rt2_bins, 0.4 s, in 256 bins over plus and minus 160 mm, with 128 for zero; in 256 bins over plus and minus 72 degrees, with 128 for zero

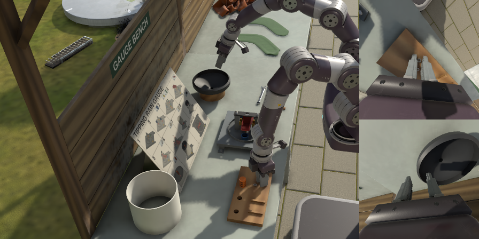R 617 -262 125, 33 -5 -94, 15 99 0, 39. L 336 331 28, 0 0 -100, -60 80 0, 15. Base. Camera 173 1443 1274, 29 -71 -64, -95 -29 -11

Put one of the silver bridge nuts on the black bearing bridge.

0 128 128 128 128 128 128 150 128 127 134 128 128 129 255 128 128 128
